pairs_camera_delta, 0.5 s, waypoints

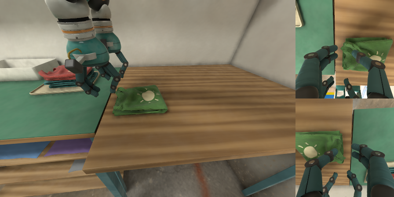R -141 -28 316, 0 70 71, -99 8 -7, 34, tips 0 -26 146, 12 25 146, -12 25 146. L -137 -98 409, 2 79 61, 99 -8 7, 35, tips 0 26 145, 12 -25 146, -12 -25 146. Base. Head 0 36. Camera 260, 0 -81 -58

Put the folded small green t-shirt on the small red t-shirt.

R: position x=+22 y=+21 z=+18 rotation rx=-4.4 ry=+5.4 rz=-6.0 grip=+21 thumb thumb_x=+0 thumb_y=-11 thumb_z=+0 index index_x=+0 index_y=+11 index_z=+0 middle middle_x=+0 middle_y=+11 middle_z=+0 | L: position x=+8 y=+27 z=+12 rotation rx=-2.5 ry=+4.4 rz=-6.0 grip=+21 thumb thumb_x=+0 thumb_y=+11 thumb_z=+0 index index_x=+0 index_y=-11 index_z=+0 middle middle_x=+0 middle_y=-11 middle_z=+0 | base forward=+0 left=+0 turn_left=+0.0 | head pan=+0.1 tilt=-0.1
